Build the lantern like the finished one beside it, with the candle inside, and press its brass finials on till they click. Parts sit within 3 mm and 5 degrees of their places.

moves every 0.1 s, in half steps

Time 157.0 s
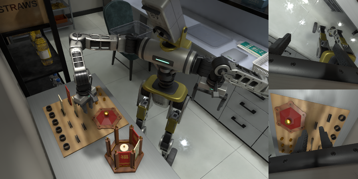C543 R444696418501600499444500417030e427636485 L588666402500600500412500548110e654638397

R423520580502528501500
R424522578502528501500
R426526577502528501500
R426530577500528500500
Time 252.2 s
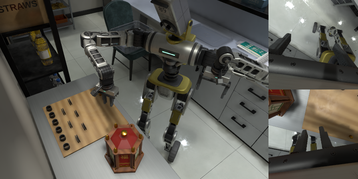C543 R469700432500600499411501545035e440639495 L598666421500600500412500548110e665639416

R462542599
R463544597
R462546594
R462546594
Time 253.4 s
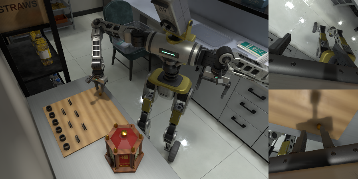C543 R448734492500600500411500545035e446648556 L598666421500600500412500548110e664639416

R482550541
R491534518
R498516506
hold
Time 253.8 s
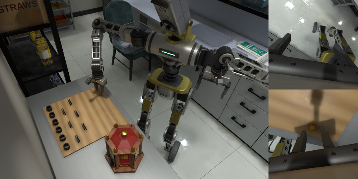C543 R446740496500600500410500545035e447647557 L598666421500600500412500548110e664639416

R500500500
hold
R501502498
R503512500
R503524500
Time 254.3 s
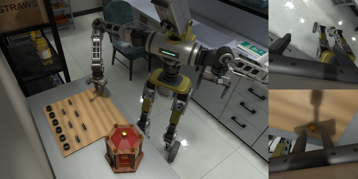C543 R446741496500600500411500545035e447647557 L598666421500600500412500548110e664639416

R503532500
R501530498
R500518500
hold
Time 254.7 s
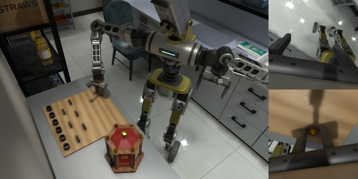C543 R447747496500600500411500545035e445649554 L598666421500600500412500548110e664639416

R500500500
R500500500500500500465
hold
R500500500
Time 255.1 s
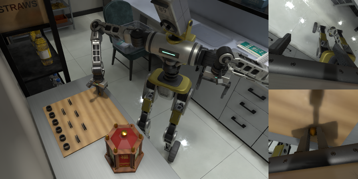C543 R447747496500600500411500545017e445649553 L598666421500600500412500548110e664639416

hold
R500498500
R501488498
R505474494
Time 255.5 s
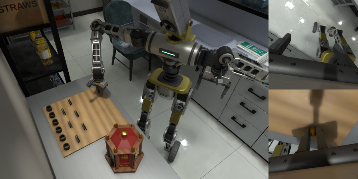C543 R447746496500600500411500545017e445648554 L598666421500600500412500548110e664639416

R514458478
R524444458
R535438439
R544440428
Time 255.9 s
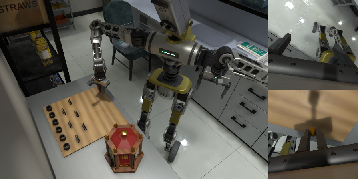C543 R453733485500600500411500545017e444648552 L598666421500600500412500548110e664639416

R547444423
R547446420e472496420 Le499500502
R547450420
R546450417
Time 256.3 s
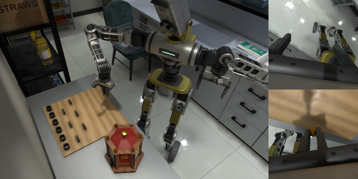C543 R463722468500600500411500545017e438648535 L598666421500600500412500548110e664639416

R551454418
R549454417
R549456417
R550458415e510478396
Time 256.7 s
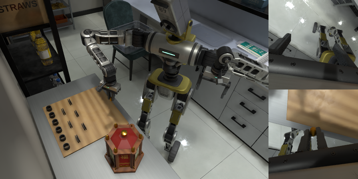C543 R473712450500600500411500545017e436645513 L598666421500600500412500548110e664639416

R550460415e517476400 Le500500500
R550460415e524482404
R550462415e532486407
R552464414e537478413
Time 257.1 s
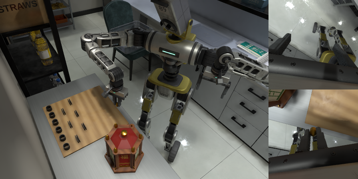C543 R484703431500600500411500545017e441641492 L598666421500600500412500548110e665638416

R552466414
R552466414
R553472412
R553478412
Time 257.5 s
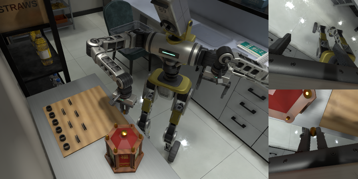C543 R495697412500600500411500545017e452638473 L598666421500600500412500548110e664639416

R550488420
R543498429
R527510453
R513516475
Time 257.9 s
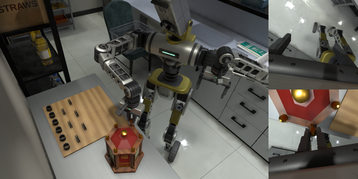C543 R503697399500600500411500545017e464638460 L598666421500600500412500548110e664639416

R502514491
hold
hold
hold
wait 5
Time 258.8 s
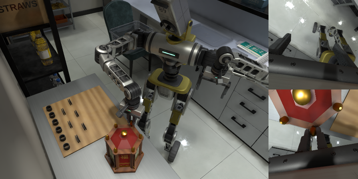C543 R503698398500600500411500545017e465639460 L598666421500600500412500548110e664639416

R502506501
R502512501
R502516501
R500518500
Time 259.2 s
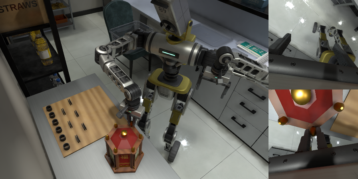C543 R503700398500600500411500545017e465640459 L598666421500600500412500548110e664639416

R500518500
R500516500500500500516
R500510500
hold
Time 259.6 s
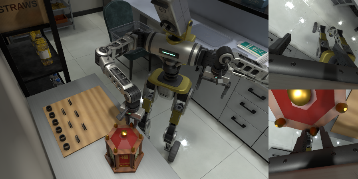C543 R503704398500600500411500545033e465642459 L598666421500600500412500548110e664639416

hold
R500496500
R500482500
R500466500
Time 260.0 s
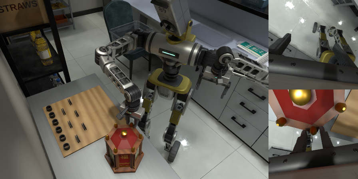C543 R503701398500600500411500545033e465641459 L598666421500600500412500548110e664639416

R500470500
R500482500
hold
hold
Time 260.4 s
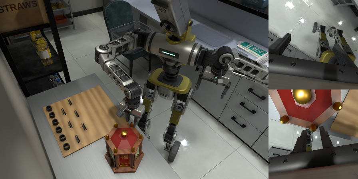C543 R503698398500600500411500545033e465639460 L598666421500600500412500548110e664639416

R500500500500500500467
hold
hold
hold
R500502500
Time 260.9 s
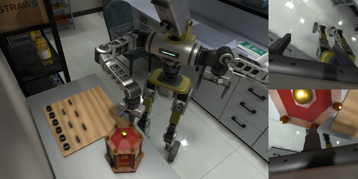C543 R503698398500600500411500545000e465639460 L598666421500600500412500548110e664639416

R500510500
R500520500
R500524500
R499534502
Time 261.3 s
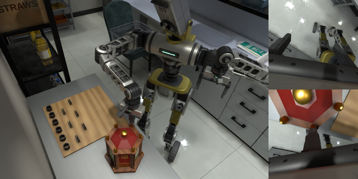C543 R503699398500600499411500545000e465640459 L598666421500600500412500548110e664639416

R499538502
R499542502
R498544503
R498544503
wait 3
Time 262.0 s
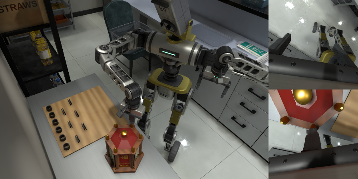C543 R503699398500600498411501545000e465640459 L598666422500600500412500548110e664639416

R498532503
R498516503
R498484503
R500446503501500498540
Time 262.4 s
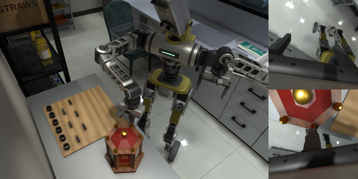C543 R503696398500600500411500545000e465639460 L598666421500600500412500548110e664639416

R501408508500500500540
R502400521500500500540
R503416547500500500540
R502436574500500500540
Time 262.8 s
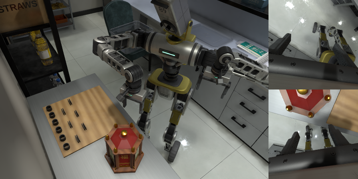C543 R503677405500600499411500545087e463630463 L598666421500600500412500548110e664639416

R502456594500500500534
R505472601e454478555
R506482596503500500500e462480551
R504484585
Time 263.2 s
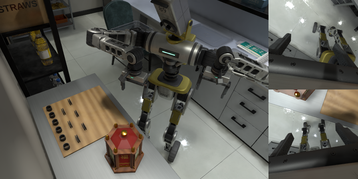C543 R505671424500600499410500545110e454624475 L598666421500600500412500548110e664639416

R502488561
R501494538
R501498518
hold
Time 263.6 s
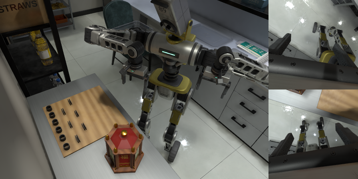C543 R505669433500600500411500545110e451623480 L598666421500600500412500548110e664639416

hold
hold
hold
hold
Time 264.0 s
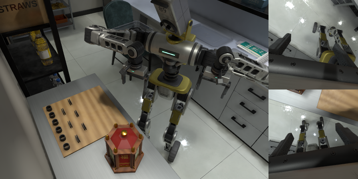C543 R505669433500600500410500545110e451623480 L598666421500600500412500548110e664639416

hold
hold
hold
hold
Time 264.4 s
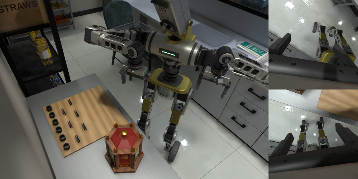C543 R505669433500600500410500545110e451623480 L598666421500600500412500548110e664639416

done
